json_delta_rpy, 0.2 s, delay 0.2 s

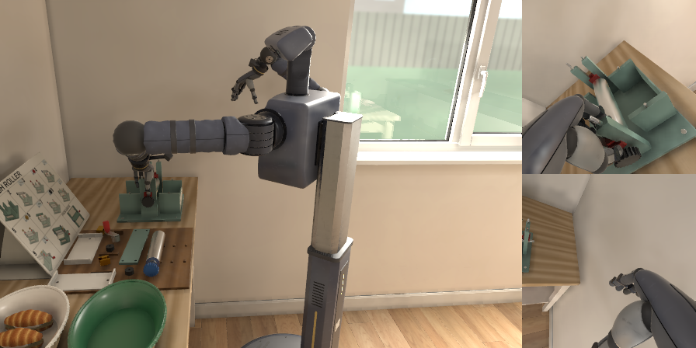R 456 -336 417, 0 0 -100, 100 0 0, 96, tips 15 -12 123, 21 106 124, 4 106 125, -13 107 122, -28 104 102. L 572 148 124, 3 -2 -100, -60 80 -4, 20, tips 16 -29 124, 21 -63 126, 4 -64 125, -13 -58 122, -28 -59 110. Base. Camera -499 1188 731, 46 -82 -34, -86 -50 4

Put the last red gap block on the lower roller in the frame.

{"left": {"grip": 0.32, "thumb": {"thumb_x": -0.1, "thumb_y": 3.5, "thumb_z": 0.1}, "index": {"index_x": 0.1, "index_y": -4.6, "index_z": 0.0}, "middle": {"middle_x": 0.0, "middle_y": -3.5, "middle_z": 0.1}, "ring": {"ring_x": -0.1, "ring_y": -6.6, "ring_z": 0.0}, "little": {"little_x": 0.1, "little_y": -5.3, "little_z": 0.0}}}
